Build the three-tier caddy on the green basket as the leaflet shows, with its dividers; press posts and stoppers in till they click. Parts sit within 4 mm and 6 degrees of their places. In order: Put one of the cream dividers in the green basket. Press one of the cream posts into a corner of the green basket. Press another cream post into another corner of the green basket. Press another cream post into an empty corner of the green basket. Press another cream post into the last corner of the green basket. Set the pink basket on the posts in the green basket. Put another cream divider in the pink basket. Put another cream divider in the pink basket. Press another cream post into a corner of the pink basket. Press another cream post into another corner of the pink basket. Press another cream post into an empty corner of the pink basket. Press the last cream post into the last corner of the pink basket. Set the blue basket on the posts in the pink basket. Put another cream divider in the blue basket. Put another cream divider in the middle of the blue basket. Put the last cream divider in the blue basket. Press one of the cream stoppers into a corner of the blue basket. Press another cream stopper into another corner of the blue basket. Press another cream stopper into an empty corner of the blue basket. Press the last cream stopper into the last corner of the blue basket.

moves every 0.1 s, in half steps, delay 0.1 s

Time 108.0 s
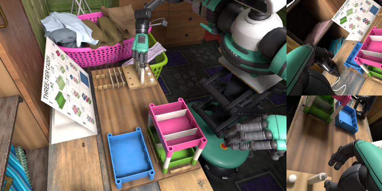C546 R506646450500600500494500400028t515525624i524568625m506568626r490541566l478540559e548594545 L566598308475597508592526469096t515512623i521394624m504394625r488393622l472396602e658610318

hold
hold
R499520499
R497540497
R499554499
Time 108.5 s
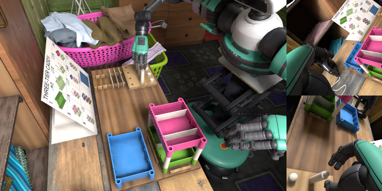C546 R506649450500600500494500400028t515525624i524568625m506568626r490541566l478540559e548594545 L566598308475597508592526469096t515512623i521394624m504394625r488393622l472396602e658610318

R501552499499500501500
R503544500
R500530500
R500516500
hold
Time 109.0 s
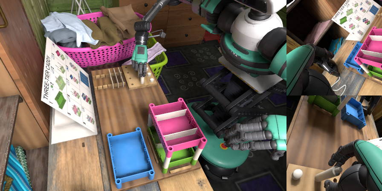C546 R506660449500600500494500400028t515525624i524568625m506568626r490541566l478540559e547596544 L566598308475597508592526469096t515512623i521394624m504394625r488393622l472396602e658610318

hold
hold
Rt500505500i500494500m500494500
Rt500510500i500489500m500489500
Rt500503499i500498499m500498499
Rt501511497i499495498m500495497r500500498l501500498
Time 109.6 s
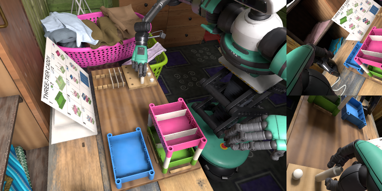C546 R506661449500600500494500400015t515531624i524561626m507561626r490541566l478540559e547596544 L566598308475597508592526469096t515512623i521394624m504394625r488393622l472396602e658610318

Rt502518494i498492497m499492496r500500497
Rt502521493i498489497m499489496l501500497
R500492500r500500497
R500476500r500500497l501500498
R501450496l500500498
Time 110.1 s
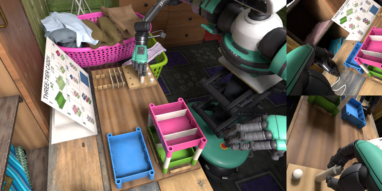C546 R506659449500600500494500400011t515535623i523561625m506560624r490541561l479540556e547596544 L566598308475597508592526469096t515512623i521394624m504394625r488393622l472396602e658610318

R505424489i499489496r500500497l500500498
R516412469
R526412444r500501497l500501498
R534422424e455490463
R538432414e448486453
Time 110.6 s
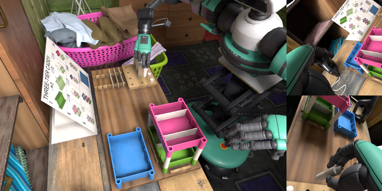C546 R510638439500600500494500400010t515535623i524561625m506560624r490541558l479540553e542594540 L566598308475597508592526469096t515512623i521394624m504394625r488393622l472396602e658610318

R542440410r499501499l500501498
R545448407
R545450404
R545454402497500500500t501518493r500501499
R545454402e453476410
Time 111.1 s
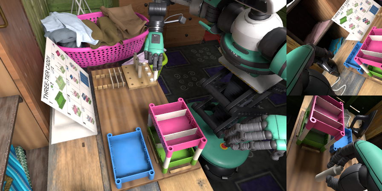C546 R521625414500600500494500400010t515535623i524561625m506560624r490542556l478541551e528591521 L566598308475597508592526469096t515512623i521394624m504394625r488393622l472396602e658610318

R545458402e460468406
R545458402
R546460400
R546464400
R546464400
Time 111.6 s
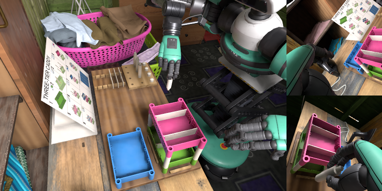C546 R532615391500600499494499400010t515535623i524561625m506560624r490543556l478541551e520584500 L566598308475597508592526469096t515512623i521394624m504394625r488393622l472396602e658610318

R546466400e502466394
R548466399496500501500e511466397
R546470397e519470396
R546474397e526478398
R546480397e535480398
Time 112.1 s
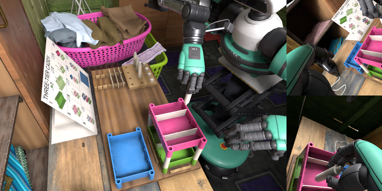C546 R545606362500600498494498400010t515535623i524561625m506560624r490543556l478541551e523575467 L566598308475597508592526469096t515512623i521394624m504394625r488393622l472396602e658610318

R548488396e543486397
R543504403e545494410
R537522419e540502430
R524534446e527500457
R509532473e512496484
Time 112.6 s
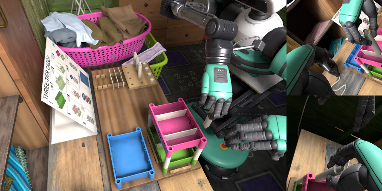C546 R555608341500600498494498400010t515535623i524561625m506560624r490543556l478541551e532573447 L566598308475597508592526469096t515512623i521394624m504394625r488393622l472396602e658610318

R500522492e503496497
R497510500497502500500
hold
hold
hold
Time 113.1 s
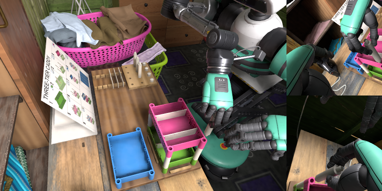C546 R555612338500600497493497400010t515535623i524561625m506560624r490543556l478541551e534573445 L566598308475597508592526469096t515512623i521394624m504394625r488393622l472396602e658611318

hold
R504512504499500499500
R507524507
R504528504499500499500
R499522499
R493518496
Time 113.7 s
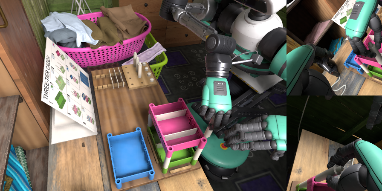C546 R556616339501600496493496400010t515535623i524561625m506560624r490543556l478541551e533575446 L566598308475597508592526469096t515512623i521394624m504394625r488393622l472396602e658611318

R494516494
R497514497
R501512501
hold
R501502501
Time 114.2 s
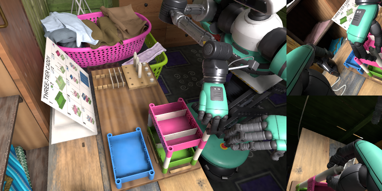C546 R555620338501600496493496400010t515535623i524561625m506560624r490543556l478541551e532577446 L566598308475597508592526469096t515512623i521394624m504394625r488393622l472396602e658611318

Ri497488496
hold
Rt502521492i497486495m500490496
R500504500t503527488i497484493m500487494
R500508500t503528488i497483493
R500512500
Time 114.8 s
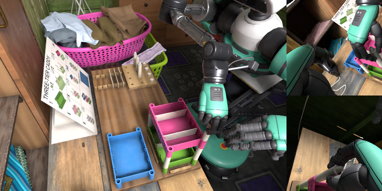C546 R555621338501600496493496400010t515535623i523561625m506560625r490543556l478541551e532578446 L566598308475597508592526469096t515512623i521394624m504394625r488393622l472396602e658611318

R500514500
R501516501
R501522501
R499528501e499504501
R499530501
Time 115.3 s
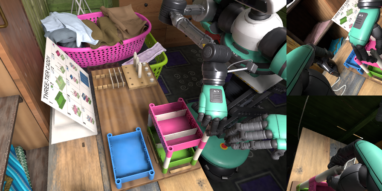C546 R556623338500600495493495400010t514535623i523560625m506560624r490543556l478541551e532578446 L566598308475597508592526469096t515512623i521394624m504394625r488393622l472396602e658610318

R499530501t505529487i499485495
hold
hold
hold
R500522500t502514495i498493497m499492497
R500514500t500499500i499500500m500499500
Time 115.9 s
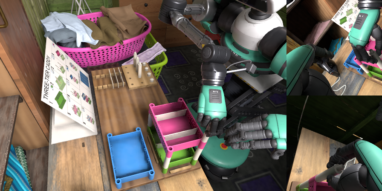C546 R555623338500600495493495400009t514536623i525560625m506561625r490543556l478541551e532578446 L566598308475597508592526469096t515512623i521394624m504394625r488393622l472396602e658611318

R500508500t500499500i500501500m500501500
R500500500t500499500i500501500m501502500
R501492501t500499500i500502500m500503500
Rt500498500i500502500m500503500
R501490501t501493500i499506500m500506500r500500503l500499503
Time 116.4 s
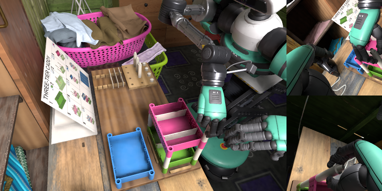C546 R555623338501600496493496400015t514533623i525563625m507564625r490543556l478541551e532578446 L566598308475597508592526469096t515512623i521394624m504394625r488393622l472396602e658610318

R500486500t501493501i499504500r500499504
R500470500i499503500m500503501r500498507l501498506
R500452500l500499504
R500434503r500501503l500500502
R499428510r500500502l500500502e506468506
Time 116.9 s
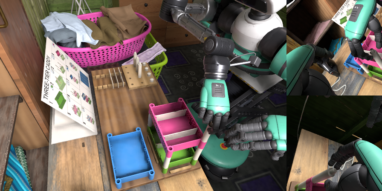C546 R555615338501600496493496400027t515526624i524568625m507569626r490541563l478539557e533576446 L566598308475597508592526469096t515512623i521394624m504394625r488393622l472396602e658610318

R485442536r500500502e488474533
R469464567r500499502e469484561
R458488593501498499500l501500501e456498586
R455504604l501500501e455508598
R454516608503500500500e460516605
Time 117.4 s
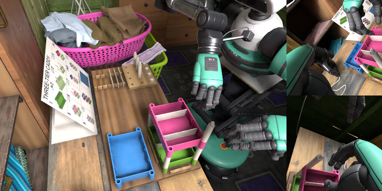C546 R548605356501600496494496400027t515526624i524568625m507568626r490541566l479539559e525571462 L566598308475597508592526469096t515512623i521394624m504394625r488393622l472396602e658610318

R454524608e468520605
R454524606e477524608
R455526607e486524606
R455530607
R454532606504498499500
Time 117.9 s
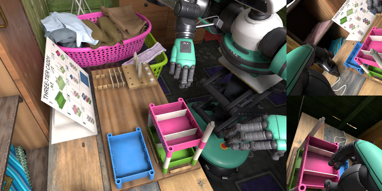C546 R537610380500600496494496400027t515526624i524568625m507568626r490540566l479539559e520576485 L566598308475597508592526469096t515512623i521394624m504394625r488393622l472396602e658610318

R454532606
R454532606e522528607
R454534606503500500500
R455534604
R455536604
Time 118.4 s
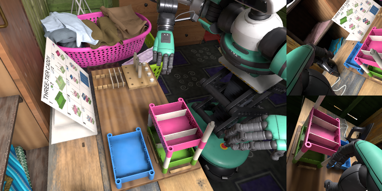C546 R524619410500600498494498400027t515526624i524568625m507568626r490540566l479539559e526586518 L566598308475597508592526469096t515512623i521394624m504394625r488393622l472396602e658610318

R455536604
R455538604503500500500
R457538603
R457540600
R457542600503500500500
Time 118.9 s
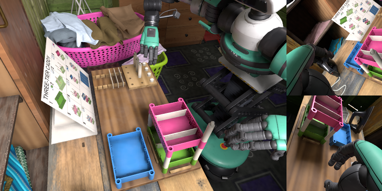C546 R514628434500600498494498400027t515526624i524568625m507568626r490540566l479539559e538591536 L566598308475597508592526469096t515512623i521394624m504394625r488393622l472396602e658610318

R457546597
R459550594
R463554581
R471552564
R484542540
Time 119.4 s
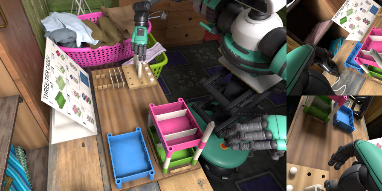C546 R503642459500600499494499400027t515526624i524568625m507568626r490540566l479539559e554592549 L566598308475597508592526469096t515512623i521394624m504394625r488393622l472396602e658610318

R492530520
R497516506
R500506500
hold
hold
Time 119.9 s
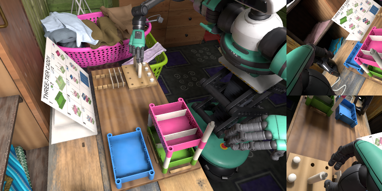C546 R502647461500600500494500400027t515526624i524568625m507568626r490540566l479539559e555592549 L566598308475597508592526469096t515512623i521394624m504394625r488393622l472396602e658610318

R500520500
R500540500
R503554500
R501552499
R500544500501500501500
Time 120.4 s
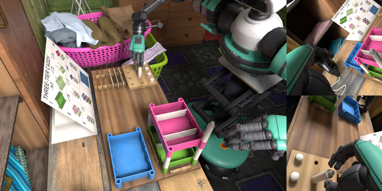C546 R503655461500600500494500400027t515526624i524568625m507568626r490540566l479539559e554593549 L566598308475597508592526469096t515512623i521394624m504394625r488393622l472396602e658610318

R500530500
R501516501
hold
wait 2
Rt500505500i500495500m500494500
Rt500510500i500489500m500489500
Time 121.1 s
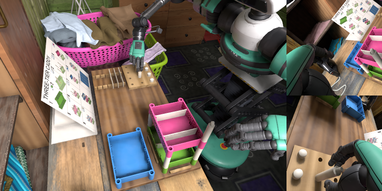C546 R502660461500600500494500400027t515526624i524568625m507568626r490540566l479539559e553594548 L566598308475597508592526469096t515512623i521394624m504394625r488393622l472396602e658610318

Rt500503500i500499500m500498499
Rt501510497i499495498m499495497r500500498l500500499
Rt502518494i498492497m499492496r500500497l500500497
Rt502521493i498489497m499489496
R500492500r500500497l501501497
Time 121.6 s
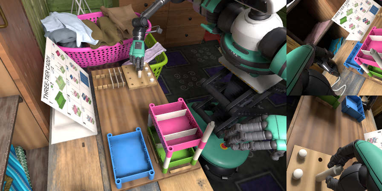C546 R502660461500600500494500400011t515535623i523561625m506561624r490540563l479539557e553594548 L566598308475597508592526469096t515512623i521394624m504394625r488393622l472396602e658610318

R500478500i499489496r500500497
R503452494l501501498
R508426486r500500497l500500498
R516414469
R529416444r500501497l500500498
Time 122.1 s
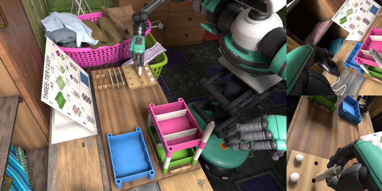C546 R503652460499600500494500400010t516535623i524561625m505560624r490540560l479540554e554593549 L566598308475597508592526469096t515512623i521394624m504394625r488393622l472396602e658610318

R540424424499498499500
R544430414
R545436413r499501499l500501499
R548440410
R548444407497500500500e441490443
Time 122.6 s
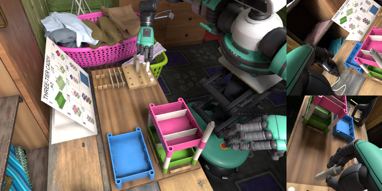C546 R512632442500600500495500400010t515535623i524560625m505560624r490541557l479541552e545593542 L566598308475597508592526469096t515512623i521394624m504394625r488393622l472396602e658610318

R548448407t501518493r500501499
R548448407
R549450406
R548452404497500500500
R549454403e456472405
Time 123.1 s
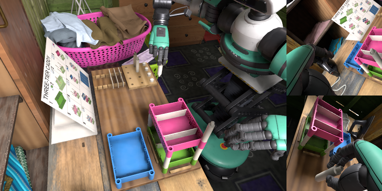C546 R525619417500600499495499400010t515535623i524560625m505560624r490543556l478541551e529590524 L566598308475597508592526469096t515512623i521394624m504394625r488393622l472396602e658610318

R549458403e464466399
R552462403e473466396
R549474406497500500500e481474401
R544492417
R531510439
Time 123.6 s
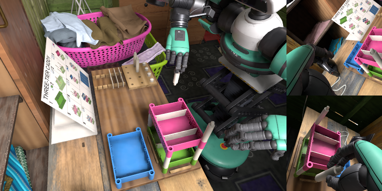C546 R538608390500600498495498400010t515535623i524560625m505560624r490543556l478541551e520581493 L566598308475597508592526469096t515512623i521394624m504394625r488393622l472396602e658610318

R518520467
R505518489497500500500
R501510499
hold
hold
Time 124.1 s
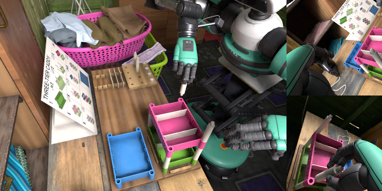C546 R542612383500600497495497400010t515535623i524560625m505560624r490543556l478541551e519582488 L566598308475597508592526469096t515512623i521394624m504394625r488393622l472396602e658610318

hold
R506512506
R509526508503500500500
R506530506
R499522499
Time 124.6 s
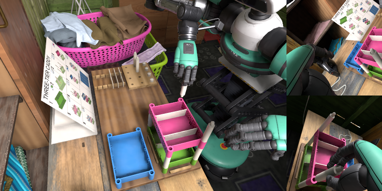C546 R543616384500600498495498400010t515535623i524560625m505560624r490543556l478541551e519584489 L566598308475597508592526469096t515512623i521394624m504394625r488393622l472396602e658610318

R496518496
R497516494
R499514496
R500512500
hold
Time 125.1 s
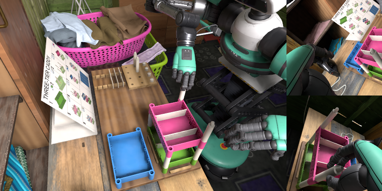C546 R542620383500600498495498400010t515535623i524560625m505560624r490543556l478541551e519586488 L566598308475597508592526469096t515512623i521394624m504394625r488393622l472396602e658610318

hold
hold
R500504500t502526489i497485495m500487494
R500510500t502528488i496484494m500486494
R500514500t502529487i496483494m500485493
R500514500e500498503
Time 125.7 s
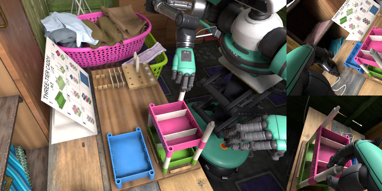C546 R542622383500600498495498400009t515536623i524560625m506560625r490543556l478541551e519587489 L566598308475597508592526469096t515512623i521394624m504394625r488393622l472396602e658610318

R500520500
R499526501
R499530501
R499532501t505530486i498485494
R499534501
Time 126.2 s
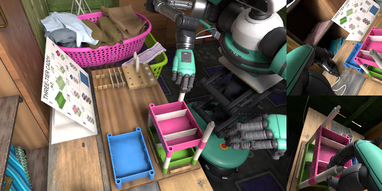C546 R542622383500600496495496400009t514535623i523560625m506560624r490543556l478541551e519586489 L566598308475597508592526469096t515512623i521394624m504394625r488393622l472396602e658610318

hold
hold
R499524501t503523491i497489496m499488495
R499516501t501508498i499496499m500496499
R500508500t500499500i500501500m500501500
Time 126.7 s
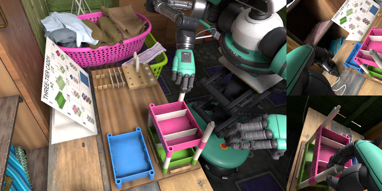C546 R542623383500600497495497400010t515535623i525560625m506560624r490543556l478541551e519587489 L566598308475597508592526469096t515512623i521394624m504394625r488393622l472396602e658611318

R500500500t500499500i500501500
R500498500t500499500i500502500m500502500
R500496500t500499500i500502500m500503500
R500492500t500494500i500505500m500506500r500499501l500499501
R500486500t500492500i499506500m500507501r500497503l500499504
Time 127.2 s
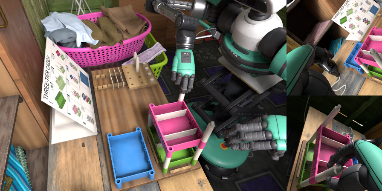C546 R542622383500600498495498400018t514531624i525564625m506564624r490542556l478541551e519586489 L566598308475597508592526469096t515512623i521394624m504394625r488393622l472396602e658610318

R500470500t501494500m500504501r500498506l500499503
R501454501l501499506
R500436503r500500503
R499428507t500500501r500500502l501499504e506464497
R486440529r500500502
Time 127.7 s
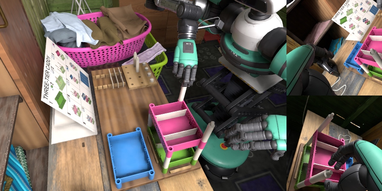C546 R542609384500600498495498400028t515525624i524568625m506568625r490540563l479539558e519581488 L566598308475597508592526469096t515512623i521394624m504394625r488393622l472396602e658610318

R473464557r500500502
R460492581r500500502
R454510594r500500502
R452524598503500500500e523526600
R454530597e533520601
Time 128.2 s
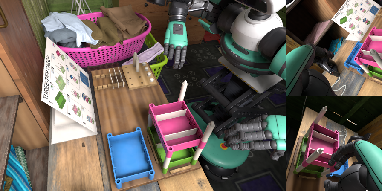C546 R533606401500600497495497400028t515525625i524568625m506568625r490540566l479539559e521583503 L566598308475597508592526469096t515512623i521394624m504394625r488393622l472396602e658610318

R454534597
R454534597
R455538596
R454540594
R455540593503502500500
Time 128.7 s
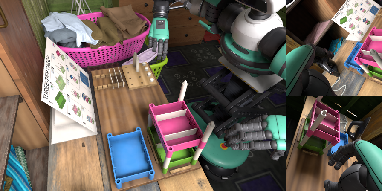C546 R522615426500600498495498400028t515525625i524568625m506568625r490540566l479539559e532589529 L566598308475597508592526469096t515512623i521394624m504394625r488393622l472396602e658610318

R455540593
R455542593
R454544591
R455546590
R456550589
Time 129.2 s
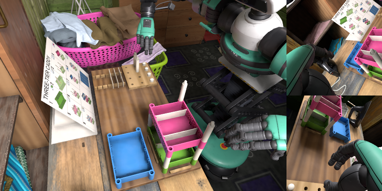C546 R510626450500600499494499400028t515525625i524568625m506568625r490540566l479539559e549591545 L566598308475597508592526469096t515512623i521394624m504394625r488393622l472396602e658610318

R458554587
R460558581
R467560569503500500500
R475556551
R485544530
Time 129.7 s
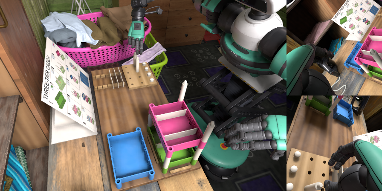C546 R500642472500600500494500400028t515525625i524568625m506568625r490540566l479539559e560590552 L566598308475597508592526469096t515512623i521394624m504394625r488393622l472396602e658610318

R495530514
R499514504
hold
R500500500
hold
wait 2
